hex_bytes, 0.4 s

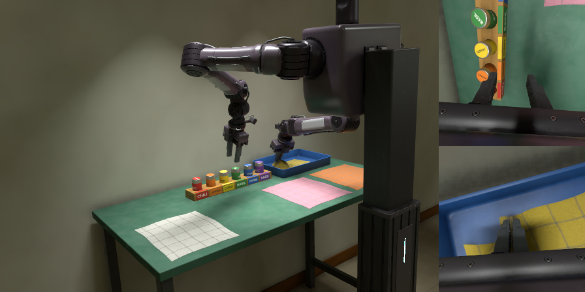R 262 549 1966, -21 87 45, 91 0 41, 3. L 30 420 1581, -15 96 22, 53 26 -81, 45. Base. Camera 1412, -1 23 97, 100 6 0

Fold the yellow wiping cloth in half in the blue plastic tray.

76C82D793800800800FE380080080080080080096E800800800
